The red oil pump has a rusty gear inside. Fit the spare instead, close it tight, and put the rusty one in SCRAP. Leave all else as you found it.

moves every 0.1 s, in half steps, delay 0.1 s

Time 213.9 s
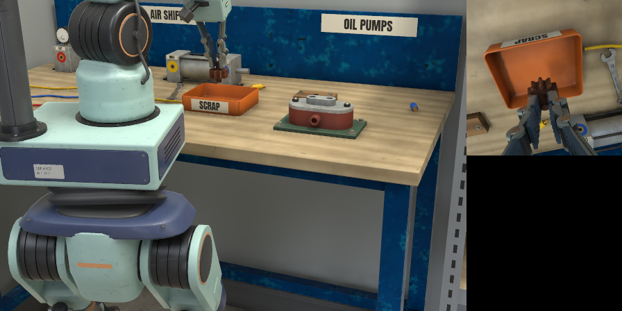C521 R492588647512594533406500534013e466465561

R507544505e515516530
R501548502e510518533
R502544499
R502536499
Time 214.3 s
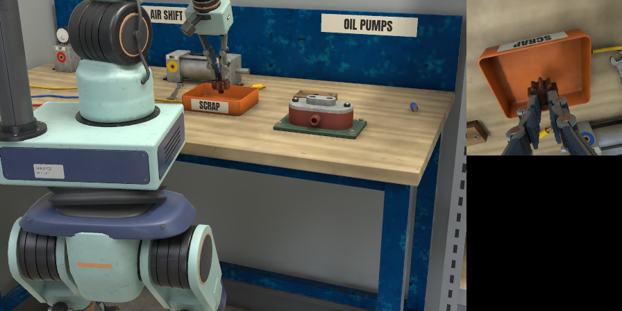C521 R493599648513593534406500534013e469468568

R499526498
R499516498
R499506498
hold
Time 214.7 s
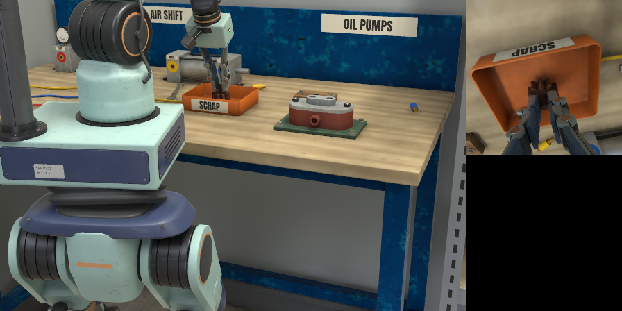C521 R493603648513593534406501534013e469470571

R500502500
hold
R500504500498500501515
hold
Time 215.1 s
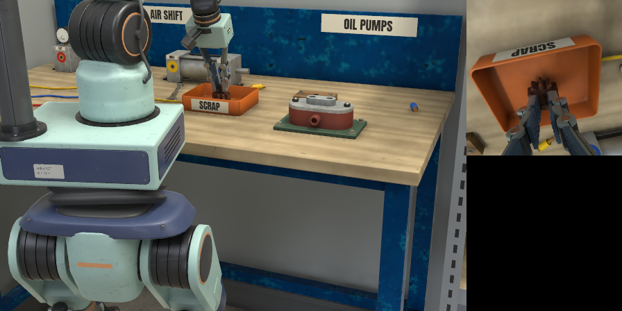C521 R493603648513593534406501534013e469470571

hold
hold
hold
hold
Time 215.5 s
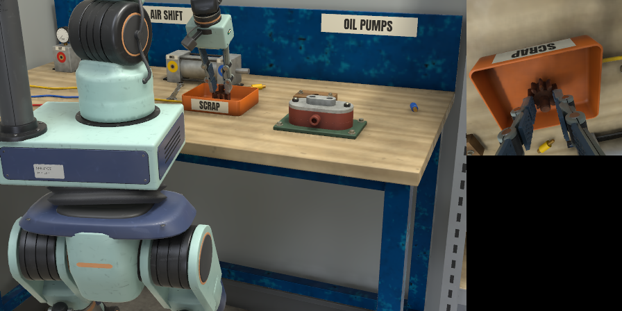C521 R493603648513594533406500534028e470470571

R500486500500500500532
R500470500
R500456500
R500446497
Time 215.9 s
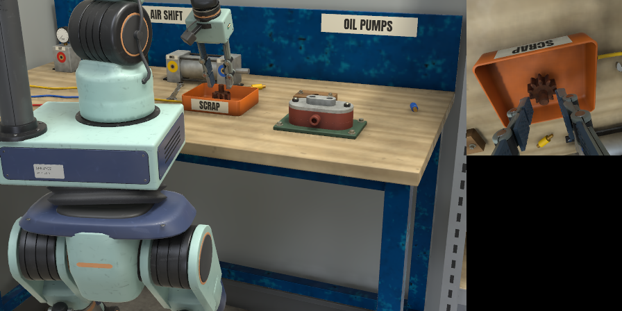C521 R493597648513593533406500534049e469468567

R494434484498500501500
R488428468496500501500
R479434444496500501500
R472446424494500502500
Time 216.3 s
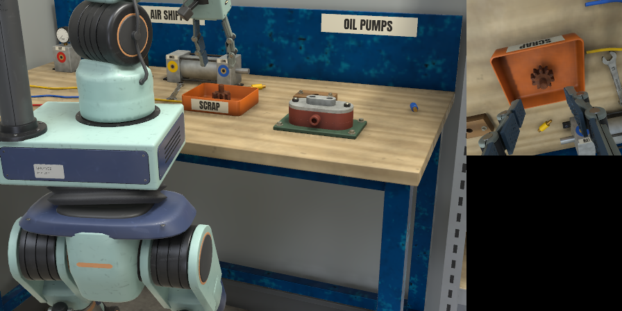C521 R489581638512594531406501535060e462462553

R471456420
R473464426497502503500
R477470436494502502500
R482476447
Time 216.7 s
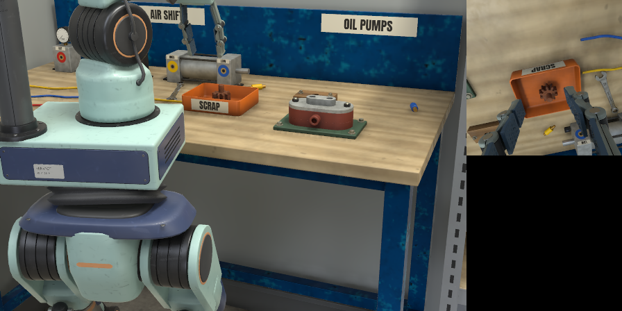C521 R484573623511595529407500536060e450458537

R485480460
R487486469
R494494484497500503500
R500498494
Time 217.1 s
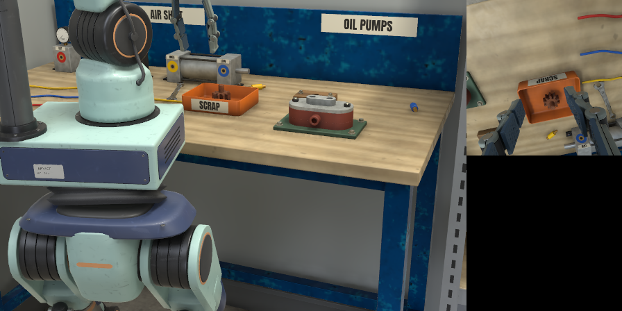C521 R481571618510595528407500536060e444458530

hold
R500500500
hold
hold
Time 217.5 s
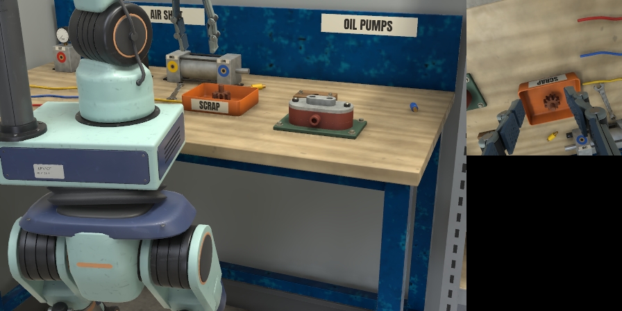C521 R481571618510596527407500536060e444458530

hold
hold
hold
hold
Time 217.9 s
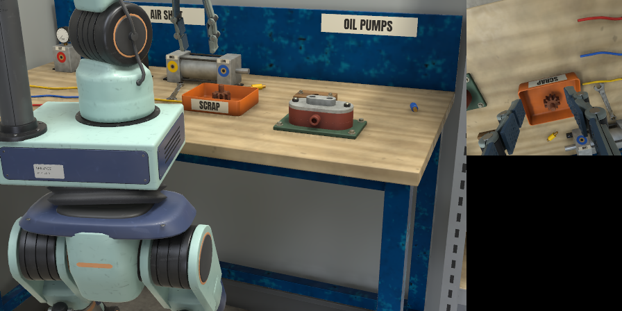C521 R481571618510596527407500536060e444458530

hold
hold
hold
hold
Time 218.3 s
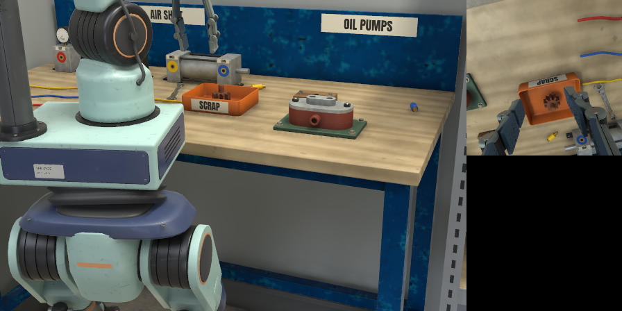C521 R481571618510596527407500536060e444458530

done
